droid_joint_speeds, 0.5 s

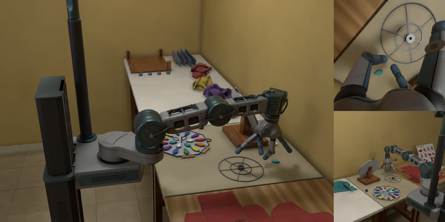R joints 40 -39 71 24 -47 92 -46, 683 -73 65, -11 -3 -99, -3 100 -2, 17, tips 0 -19 157, 123 0 139, 0 17 156, -124 0 138. Torso joints 588. Base. Camera 20 -1304 884, 17 89 -42, 98 -19 0

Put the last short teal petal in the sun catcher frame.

[-0.47, 0.50, 0.26, -0.38, 0.54, -0.08, 0.07, 0.87, 0.000, 0.000, 0.000, 0.000, 0.000, 0.000, 0.000, 0.000, 0.000, 0.000, 0.000, 0.000, 0.000, 0.000, 0.000, 0.000]
